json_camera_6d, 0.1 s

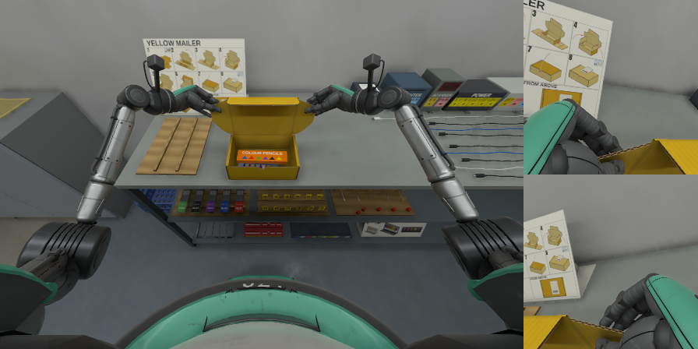R 150 -212 555, -82 27 51, 10 -80 59, 6, tips 15 36 124, 21 59 125, 4 56 126, -13 56 122, -27 59 109. L -141 -212 557, 82 28 50, 8 81 -59, 0, tips 15 -40 124, 21 -53 126, 4 -54 125, -13 -54 122, -27 -51 110. Base. Head 0 50. Camera 1360, 0 -59 -80
{"right": {"position": [0.150, -0.212, 0.555], "rotation": [-0.564, -0.540, -0.625, 0.105, -0.798, 0.594], "gripper": 0.006, "thumb": [0.015, 0.036, 0.124], "index": [0.021, 0.059, 0.125], "middle": [0.004, 0.056, 0.126], "ring": [-0.013, 0.056, 0.122], "little": [-0.027, 0.059, 0.109]}, "left": {"position": [-0.141, -0.212, 0.557], "rotation": [0.568, -0.521, -0.637, 0.082, 0.806, -0.587], "gripper": 0.000, "thumb": [0.015, -0.040, 0.124], "index": [0.021, -0.053, 0.126], "middle": [0.004, -0.054, 0.125], "ring": [-0.013, -0.054, 0.122], "little": [-0.027, -0.051, 0.110]}, "base": [0.000, 0.000, 0.000], "head": [-0.001, 0.874]}

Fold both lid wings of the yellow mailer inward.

{"right": {"position": [0.149, -0.210, 0.554], "rotation": [-0.535, -0.607, -0.587, 0.242, -0.776, 0.582], "gripper": 0.000, "thumb": [0.015, 0.040, 0.124], "index": [0.021, 0.055, 0.125], "middle": [0.004, 0.051, 0.126], "ring": [-0.013, 0.052, 0.122], "little": [-0.027, 0.055, 0.109]}, "left": {"position": [-0.141, -0.209, 0.556], "rotation": [0.542, -0.590, -0.599, 0.220, 0.787, -0.576], "gripper": 0.000, "thumb": [0.017, -0.057, 0.118], "index": [0.020, -0.043, 0.122], "middle": [0.004, -0.050, 0.123], "ring": [-0.013, -0.051, 0.121], "little": [-0.027, -0.050, 0.109]}, "base": [0.000, 0.000, 0.000], "head": [0.001, 0.873]}
